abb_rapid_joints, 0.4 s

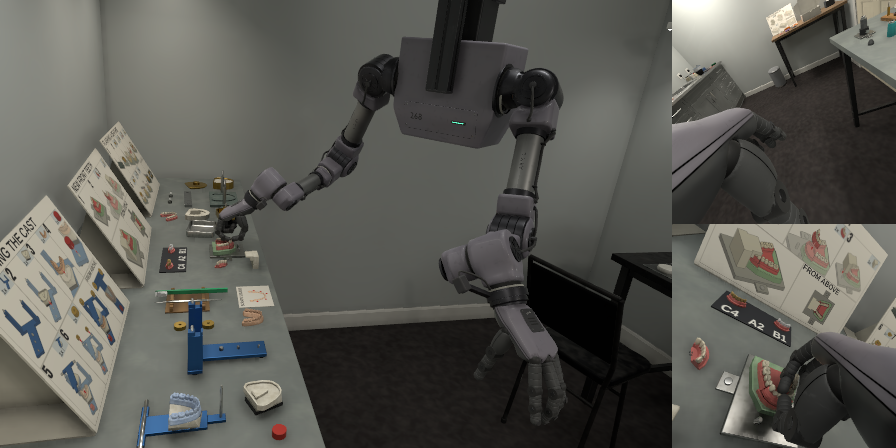R joints -22 29 105 -9 -63 71, 348 -491 33, 3 -2 -100, 62 -79 3, 0, tips 15 37 108, 21 51 109, 5 43 70, -11 41 62, -27 39 55. L joints 21 8 80 -26 -78 72, 572 427 121, 16 -2 -99, -34 -94 -4, 96, tips 15 12 123, 26 -105 124, 5 -106 125, -16 -106 122, -40 -102 103. Torso joints 591. Base. Camera 1264 561 596, -77 -55 -33, -61 79 9
T_ROB_R: MoveAbsJ [-22.3,29.1,104.8,-9.5,-63.3,71.1], vmax, fine, tool0;
T_ROB_R: g_MoveTo 0.0;
T_ROB_R: Set_thumb [15.3,37.1,108.2];
T_ROB_R: Set_index [21.2,51.2,109.2];
T_ROB_R: Set_middle [5.0,43.3,69.5];
T_ROB_R: Set_ring [-11.5,41.1,62.0];
T_ROB_R: Set_little [-27.3,38.6,55.4];
T_ROB_L: MoveAbsJ [20.8,8.4,79.6,-25.6,-78.1,71.6], vmax, fine, tool0;
T_ROB_L: g_MoveTo 96.0;
T_ROB_L: Set_thumb [15.0,12.0,123.1];
T_ROB_L: Set_index [25.9,-105.4,124.4];
T_ROB_L: Set_middle [5.0,-106.2,125.3];
T_ROB_L: Set_ring [-16.1,-106.3,121.7];
T_ROB_L: Set_little [-39.7,-102.0,103.2];
Set_torso [591.2];
Set_base [0.0,0.0,0.0];

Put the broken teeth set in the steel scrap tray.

T_ROB_R: MoveAbsJ [-24.8,33.5,106.8,-13.7,-66.6,82.6], vmax, fine, tool0;
T_ROB_R: Set_thumb [15.7,38.2,107.5];
T_ROB_R: Set_index [21.2,48.9,108.1];
T_ROB_R: Set_middle [5.0,43.3,69.3];
T_ROB_R: Set_ring [-11.4,41.1,61.9];
T_ROB_R: Set_little [-27.1,38.7,55.3];
T_ROB_L: MoveAbsJ [20.8,8.5,79.6,-25.5,-78.1,71.6], vmax, fine, tool0;
Set_base [0.0,-0.1,0.0];
